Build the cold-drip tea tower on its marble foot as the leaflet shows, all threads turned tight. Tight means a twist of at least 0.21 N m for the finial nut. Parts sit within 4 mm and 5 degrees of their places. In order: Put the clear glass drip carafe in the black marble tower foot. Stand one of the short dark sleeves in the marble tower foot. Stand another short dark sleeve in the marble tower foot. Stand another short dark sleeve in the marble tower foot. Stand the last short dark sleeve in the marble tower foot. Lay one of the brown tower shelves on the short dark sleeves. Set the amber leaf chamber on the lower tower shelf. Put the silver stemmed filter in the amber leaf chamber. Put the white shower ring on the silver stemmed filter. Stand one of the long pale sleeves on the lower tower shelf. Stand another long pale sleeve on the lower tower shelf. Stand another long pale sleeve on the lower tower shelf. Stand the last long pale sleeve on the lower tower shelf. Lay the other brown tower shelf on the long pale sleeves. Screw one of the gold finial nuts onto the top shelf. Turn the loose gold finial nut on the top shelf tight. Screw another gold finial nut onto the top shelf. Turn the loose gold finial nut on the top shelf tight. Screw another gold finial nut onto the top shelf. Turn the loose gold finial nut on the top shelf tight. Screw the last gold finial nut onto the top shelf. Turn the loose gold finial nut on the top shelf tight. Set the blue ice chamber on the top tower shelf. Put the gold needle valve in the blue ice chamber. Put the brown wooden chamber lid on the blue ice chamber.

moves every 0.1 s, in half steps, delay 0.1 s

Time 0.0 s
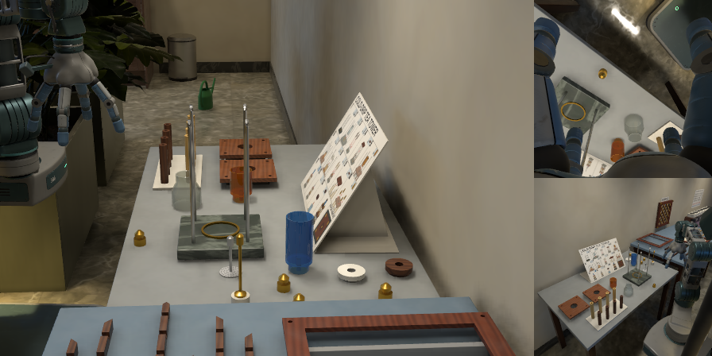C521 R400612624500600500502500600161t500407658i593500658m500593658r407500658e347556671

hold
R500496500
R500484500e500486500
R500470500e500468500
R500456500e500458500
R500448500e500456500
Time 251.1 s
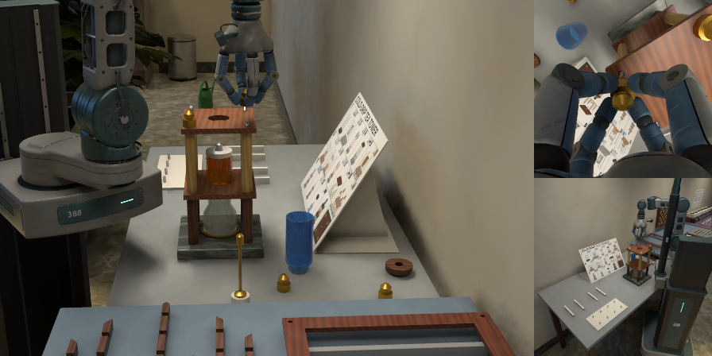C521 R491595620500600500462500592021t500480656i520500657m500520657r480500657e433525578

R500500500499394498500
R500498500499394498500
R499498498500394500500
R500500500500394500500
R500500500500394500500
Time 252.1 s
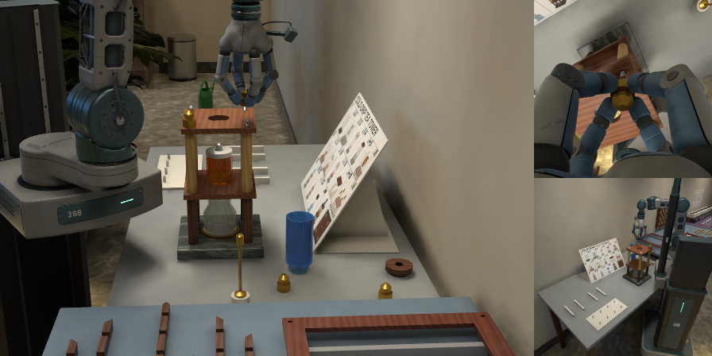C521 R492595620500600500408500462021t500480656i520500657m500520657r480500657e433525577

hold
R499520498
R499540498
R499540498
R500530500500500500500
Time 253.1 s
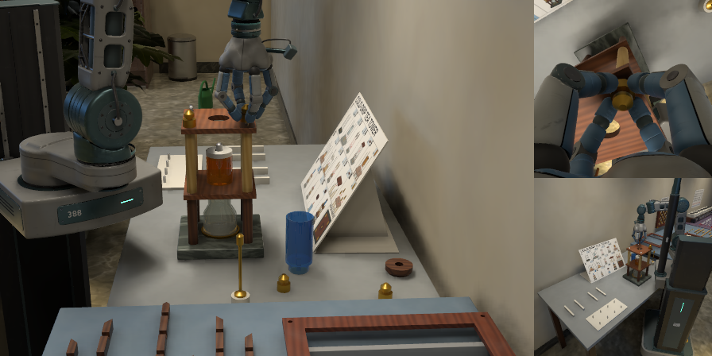C521 R491603619500600500407500462021t500480656i520500657m500520657r480500657e434525577

R500508500500548500500
R499502498500584500500
R499502498500602500500
R499502498500606500500
R499502498500608500500
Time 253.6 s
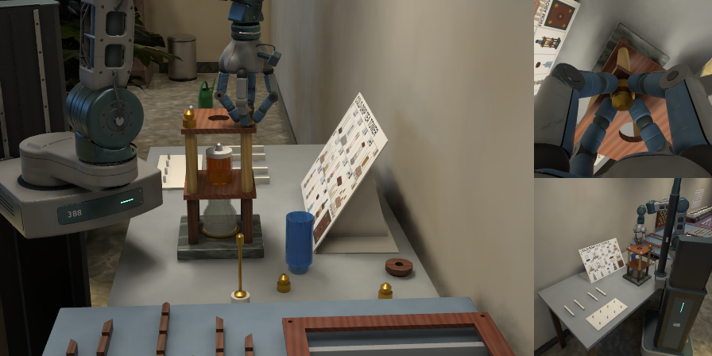C521 R492604620500600500403500524021t500479656i520500657m500520657r480500657e434525578

R499502498498608501500
R499502498498606501500
R499502498500606500500m500481490
R499502498500608500500
R499502498501608502500
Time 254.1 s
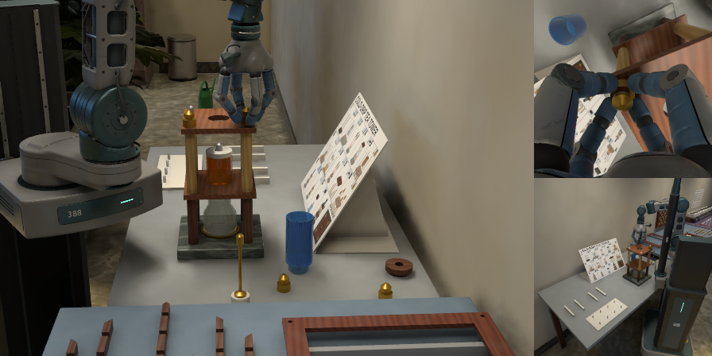C521 R492604620501600500467500594021t500480656i520500657m500520657r480500657e434525578

R499502498501606502500
R499502498500606500500
R499502498498606501500e503500498
R499502498499606503500
R499502498501606502500
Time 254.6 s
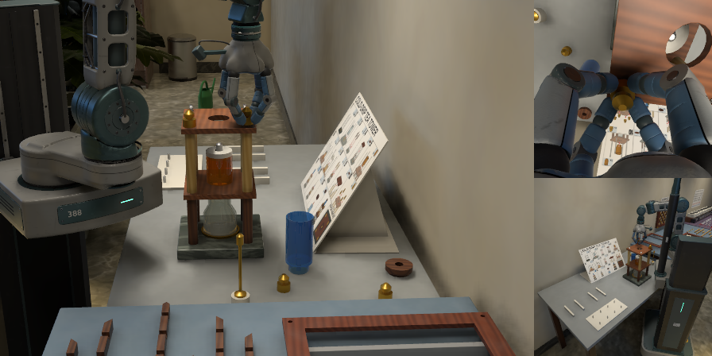C521 R492605620500600500560500580021t500480656i520500657m500520657r480500657e434525578

R499502498500608500500
R499502498500608500500
R499502498500606500500
R499502498500606500500
R499502498500606500500i483499491m500481489r516499492
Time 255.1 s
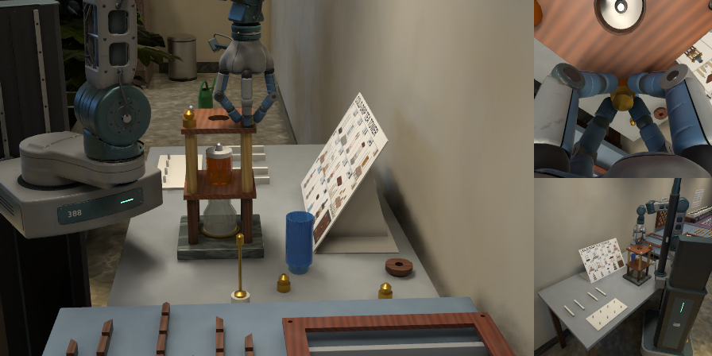C521 R492605620500600500600500494021t500480656i520500657m500520657r480500656e433525579

R499502498501606502500
R499502498501608502500
R497502499500608500500
R497500499500606500500
R497500499500606500500
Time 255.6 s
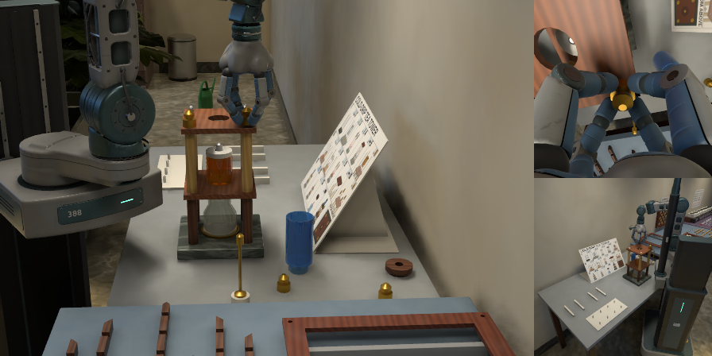C521 R492605620500600500549500413021t500480656i520500657m500520656r480500656e433525580

R497502499500606500500
R499502498500606500500
R499500498500606500500
R499500498498606501500e499500503
R500502500498600501500
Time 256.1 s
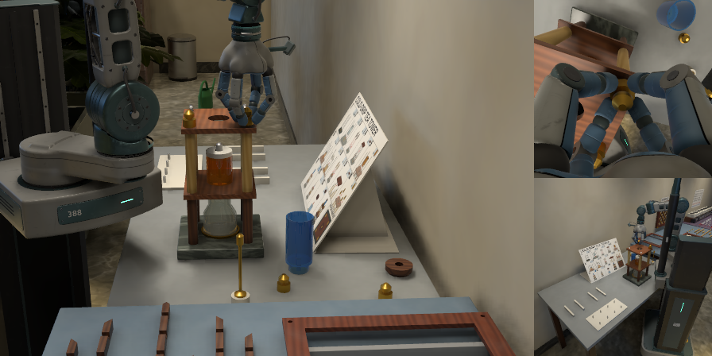C521 R492605619500600500455500411021t500479656i520500657m500519656r480500656e431525582

R500502500500564500500
hold
hold
R500500500500500500500
hold
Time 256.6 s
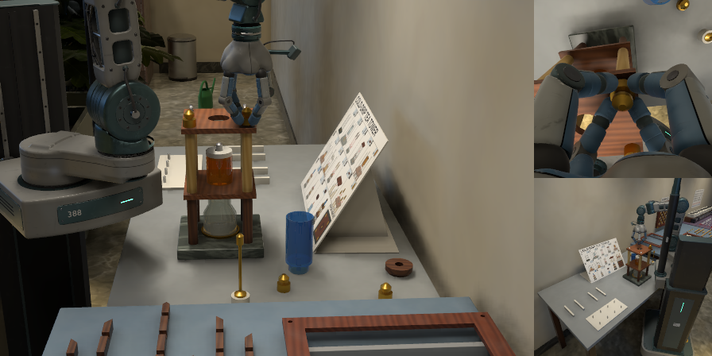C521 R492605619500600500425500434021t500479656i520500657m500519656r480500656e431525583

hold
R499502498500496500500t500507497i487499493m500486493r512499494
R500502500500492500500t500502499i495500498m500495498r504500498
R500502500500480500500t500499500i501500500m500501500r499500500
R500502500500464500500t500497500i503500500m500503500r497500500
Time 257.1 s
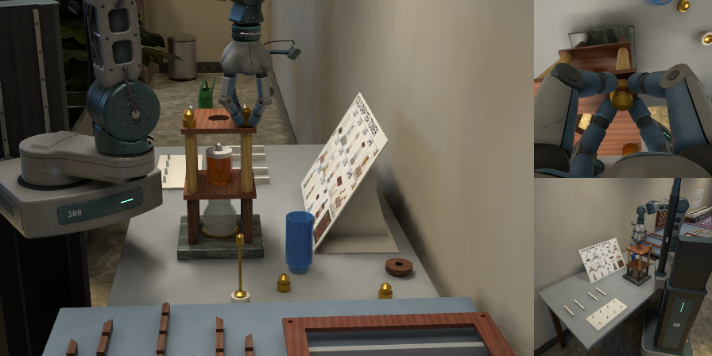C521 R492605619500600500428500431022t500479656i520500657m500520656r479500657e431525582

R500502500500434500500t500495500i505500500m500505500r495500500
R500500500500406500500t500496500
R500500500500392500500i504500500m500505500r496500500
R500500500500390500500t500498501i503500501m500504501
R500500500500388500500i503500501r498500501
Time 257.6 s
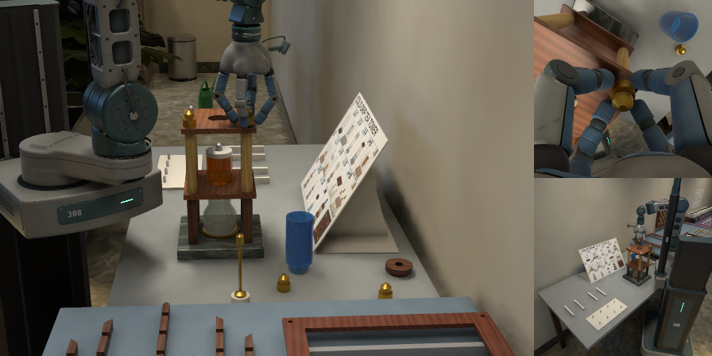C521 R492605619500600500494500400033t500474656i526500657m500526657r474500657e432525581

R500500500500388500500t500498501m500502501r498500501
R500500500500390500500
R500498500500390500500
R500498500501390502500m500501500
R500500500501390502500
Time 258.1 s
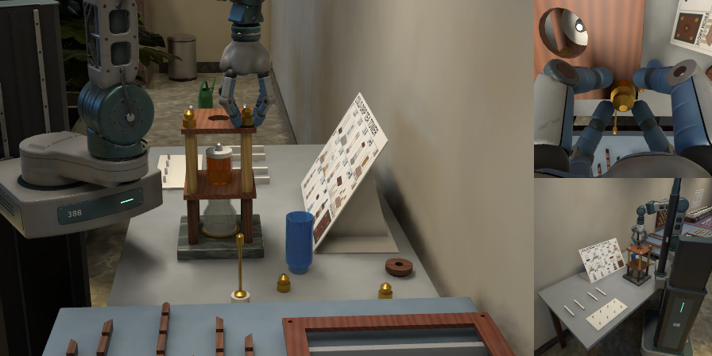C521 R492605620500600500582500443037t500472658i528500658m500528657r472500658e433525580

R500502500500390500500
R500500500500390500500
R500500500500390500500
R500500500500390500500
R499500498500390500500
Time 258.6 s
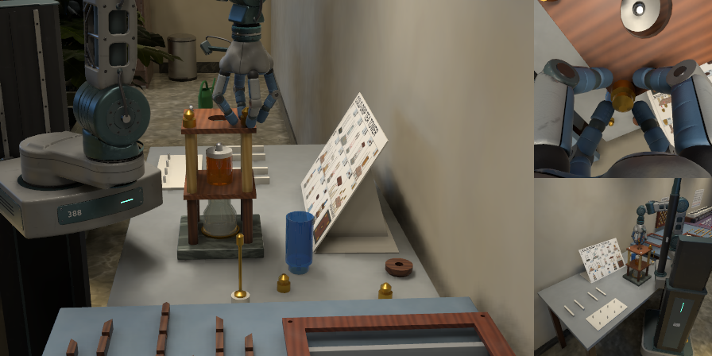C521 R492605620500600500591500541038t500472658i528500658m500529657r472500658e434525579

R500500500500390500500
R500500500500390500500
R500500500500390500500
R500500500500390500500
R500500500500390500500
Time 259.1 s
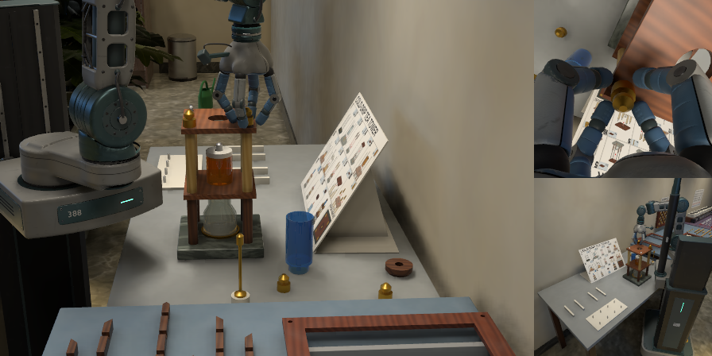C521 R492605619500600500513500599038t500472658i528500658m500529657r472500658e434525578

R500498500500390500500
R500498500500390500500
R500500500500390500500
R499502498500390500500
R498500501500390500500
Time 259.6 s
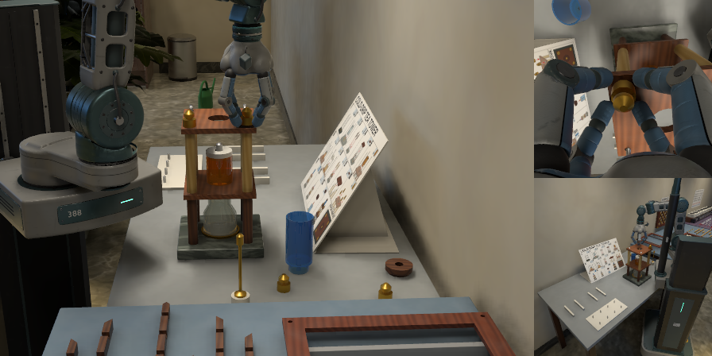C521 R492605619500600500422500563038t500472658i528500658m500529657r472500658e435525578

R498498501500390500500
R500500500502390499500
R499500498502398499500
R499500498500436500500
R500500500500476500500
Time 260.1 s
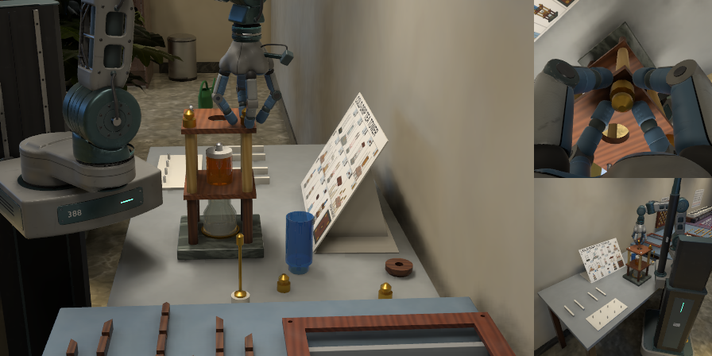C521 R491605619500600500404500473038t500472658i528500658m500529657r472500658e435525578

hold
hold
R500500500500504500500t500505500i495500500m500495500r505500500
R500500500500506500500
R500500500500508500500t500505500i495500500m500495500r505500500
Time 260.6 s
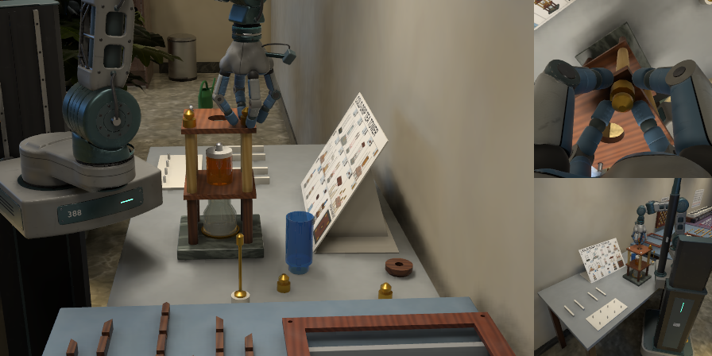C521 R492605620500600500405500470032t500475658i525500658m500526658r475500658e435525578

R500500500500516500500t500505500i495500500m500495500r505500500
R500500500500550500500t500505500i495500500m500495500r505500500
R500500500500588500500t500503499i495500498m500495498r505500498
R500500500500608500500t500507496i488500494m500488494r512500494
R500500500500612500500t500511493i482500490m500483490r518500490
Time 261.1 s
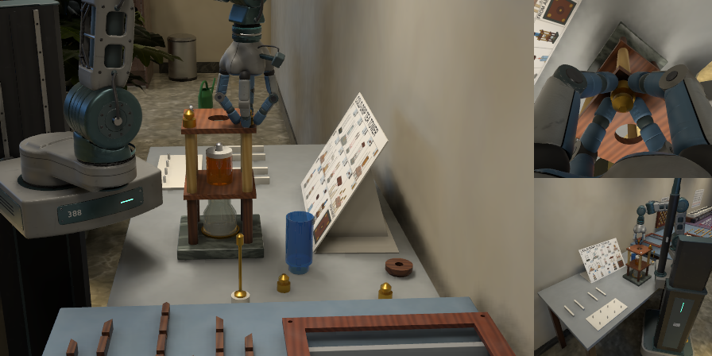C521 R492605620500600500401500516023t500479658i521500658m500521657r479500658e435525578

R500498500500612500500t500511494i483500491m500483491
R500498500498612501500t500511495i482500491r518500491
R500496500498612501500m500483491
R500496500500612500500
R500496500500612500500
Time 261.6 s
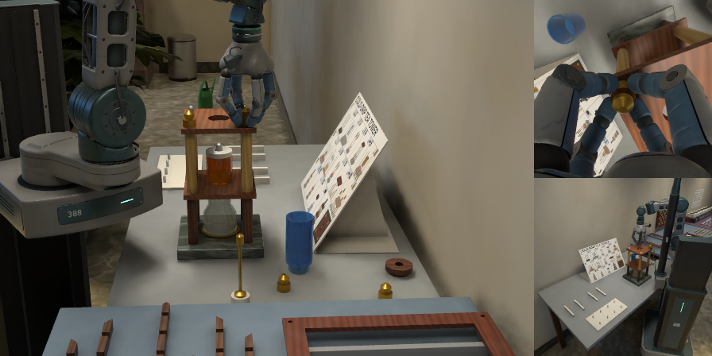C521 R492605620500600500464500593021t500480656i520500657m500520656r480500657e434525578

R500498500500612500500
R500498500500612500500
R500496500500610500500
R500498500500610500500
R500498500500612500500e502502496
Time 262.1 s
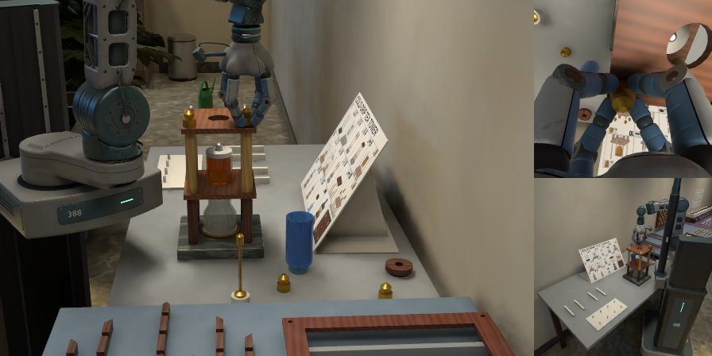C521 R492606620500600500561500579021t500480656i520500657m500520656r480500657e434525579

R499496498500612500500
R499498498500612500500
R500498500500612500500
R499496498500612500500
R499498498500612500500
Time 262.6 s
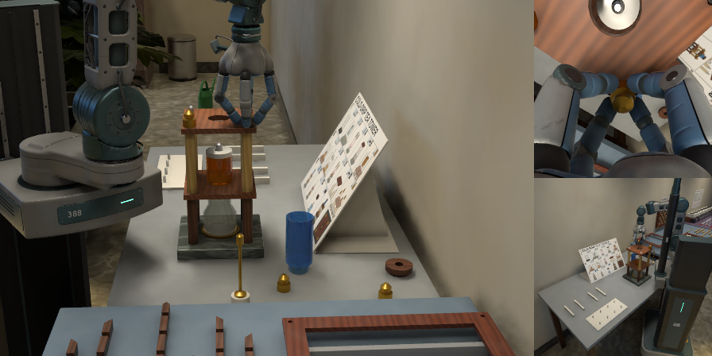C521 R492606620500600500599500488021t500480656i520500657m500520656r480500657e434525579

R499498498500610500500
R499496498500610500500
R499498498500612500500
R499498498500612500500
R499496498500612500500
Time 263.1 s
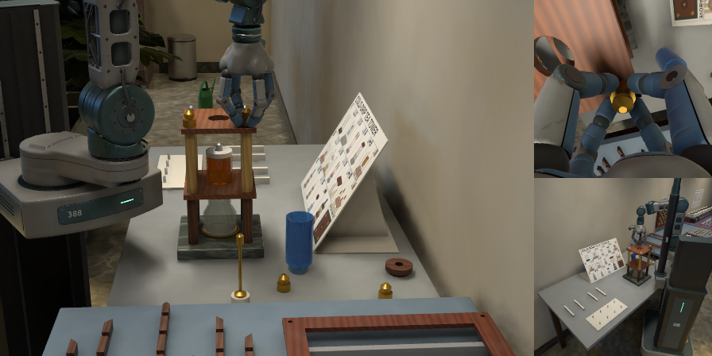C521 R492606620500600500541500409021t500480657i520500657m500520656r480500657e433525580

R499498498500612500500
R499498498500612500500
R499496498500612500500
R500498500500604500500
R500498500499566498500
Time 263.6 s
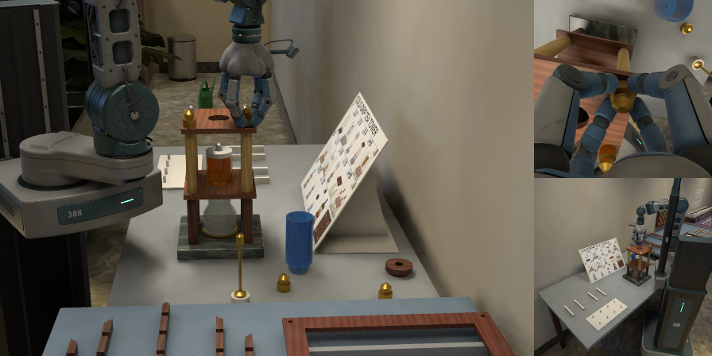C521 R492606620500600500443500418021t500480657i519500657m500520656r480500657e432525582

hold
Ri482500490r519500490
hold
Rt500508496i486500493m500487494r514500493
R499496498500498500500t500503499i495500498m500496498r505500498
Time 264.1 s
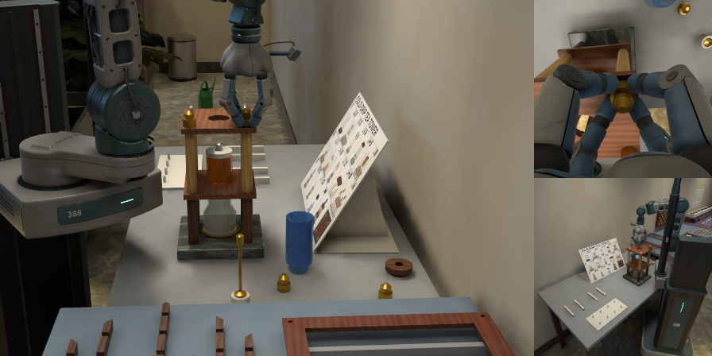C521 R492606620500600500428500430021t500480657i519500657m500520656r480500657e431525583

R499496498500494500500t500499500i501500500m500501500r499500500
R500496500500482500500t500497500i503500500m500503500r497500500
R500496500500464500500t500495500i505500500m500505500r495500500
R500498500500432500500t500493500i508500500m500507500r493500500
R499500498500406500500i506500500
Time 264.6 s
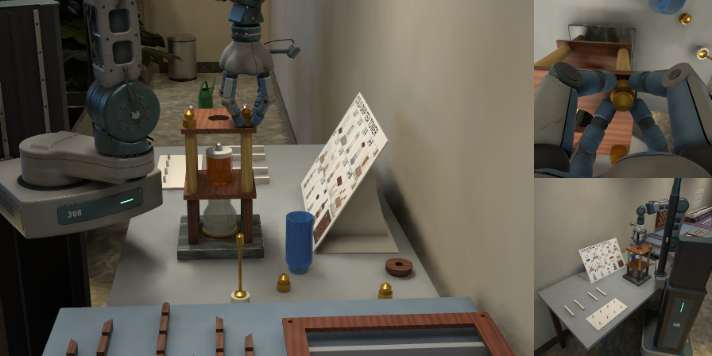C521 R492605620500600500444500417029t500476657i523500657m500524657r476500657e431525582

R499500498500392500500r497500500
R500500500500390500500r499500500
R500500500500390500500
R500500500500390500500
R500500500500390500500
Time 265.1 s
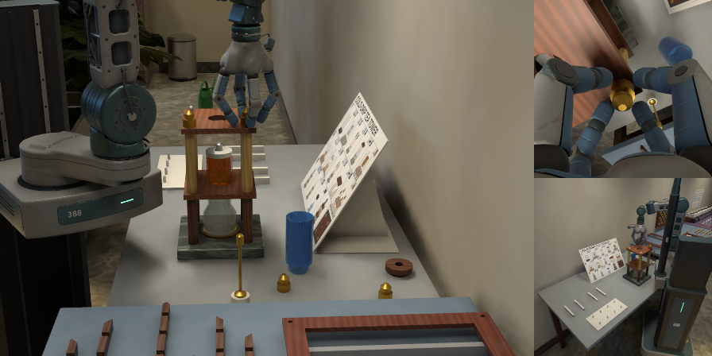C521 R492605619500600500539500408038t500471657i528500657m500529657r472500657e432525581

R500500500500390500500
R500500500500390500500
R500500500500390500500
R500500500500390500500
R500500500500390500500
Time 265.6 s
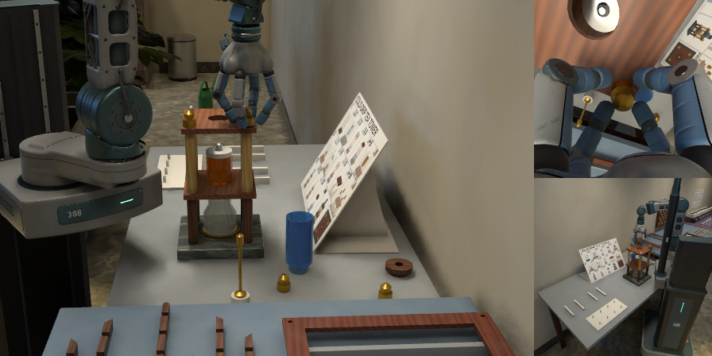C521 R492605620500600500599500485038t500471657i528500657m500529657r472500657e433525579

R500498500500390500500
R500500500498390501500
R499500498498390501500
R498500501500390500500
R500500500500390500500
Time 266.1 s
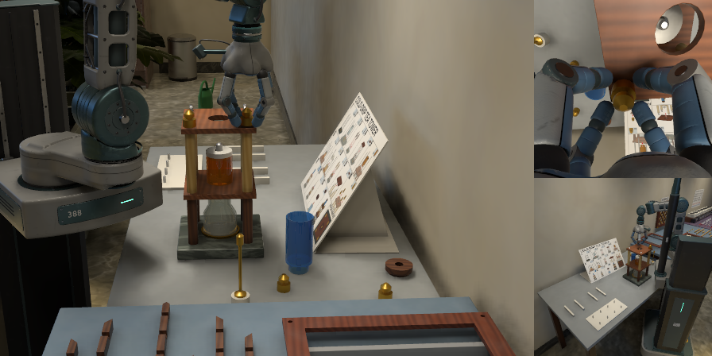C521 R492605619500600500565500576038t500471657i528500657m500529657r472500657e434525579

R500500500500390500500
R500500500500390500500
R499500498500390500500
R500498500500390500500
R500498500500390500500
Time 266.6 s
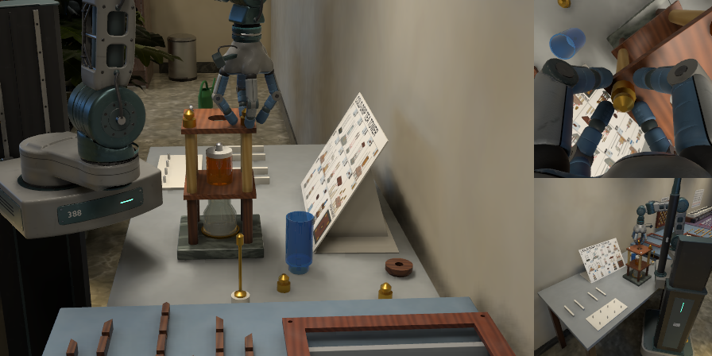C521 R492605619500600500469500595038t500471657i528500657m500529657r472500657e434525578

R500500500500390500500
R497500499500390500500
R498500501502390499500
R500500500502390499500
R500500500500390500500
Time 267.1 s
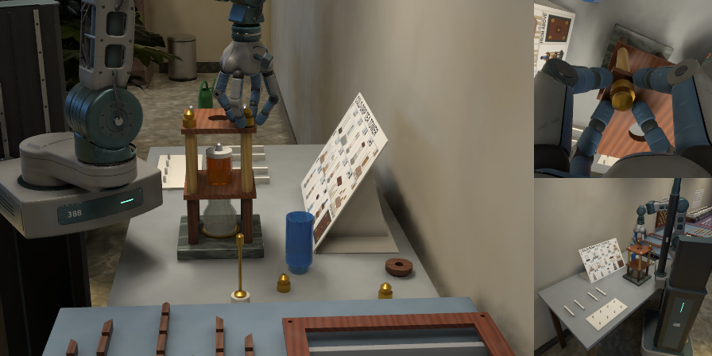C521 R492605620500600500403500523038t500471657i528500657m500529657r472500657e435525578

R500500500500396500500
R500500500500434500500
hold
hold
hold
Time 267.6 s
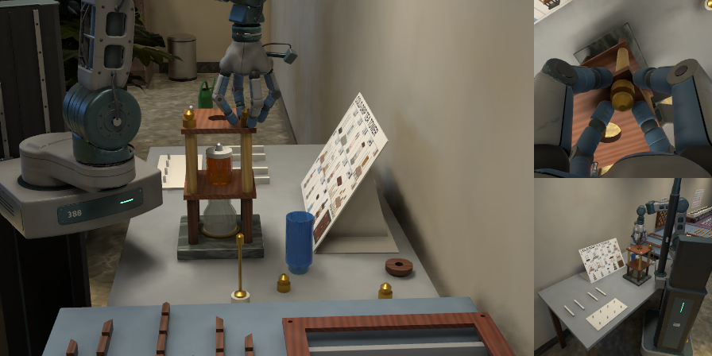C521 R492605620500600500407500464038t500471657i528500657m500529657r472500657e435526578

R500500500500504500500t500510500i491500500m500490500r505500500
R500500500500506500500
R500500500500508500500t500504500i496500500m500496500r505500500
R499500498500516500500i496500500m500499500r505500500
R499500498500552500500i501500500m500501500r505500500
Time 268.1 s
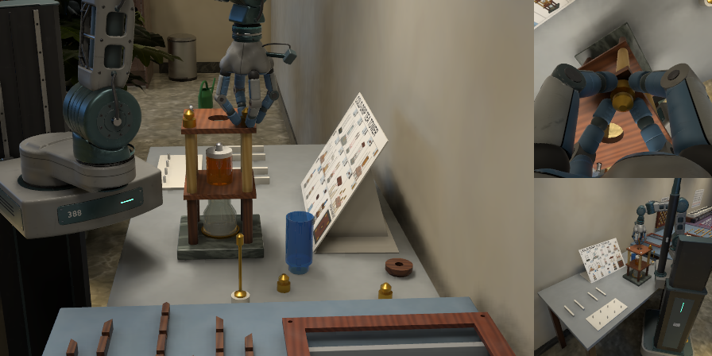C521 R492605619500600500405500469026t500478658i522500658m500523657r476500657e435526578

R500500500500590500500t500506498i493500497m500493497r506500497
R500500500500608500500t500511496i486500493m500486494r513500493
R500500500500612500500t500514494i480500490m500480490r518500490
R500498500500612500500m500482491
R500498500500612500500i482500491
